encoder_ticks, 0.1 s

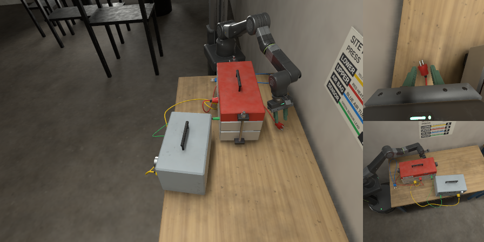R joints -5 70 29 7 64 2, 859 32 927, 27 14 -95, 3 -99 -14, 36. Torso joints 482. Base. Camera 1535 -532 1800, -68 5 -73, 18 98 -10
1989,2843,2382,2130,2777,2076,36,482,0,0,2048

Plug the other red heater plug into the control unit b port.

1983,2812,2476,2118,2660,2050,36,482,0,0,2048
